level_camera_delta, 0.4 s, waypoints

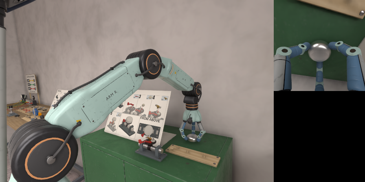R 266 360 769, 0 100 0, -56 0 83, 52, tips 0 -33 146, 30 17 146, -30 18 146. Base. Camera 387, -1 13 99, 100 7 0

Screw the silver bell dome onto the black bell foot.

R467431448500445500485t500511497i486493496m513491496 B500500500
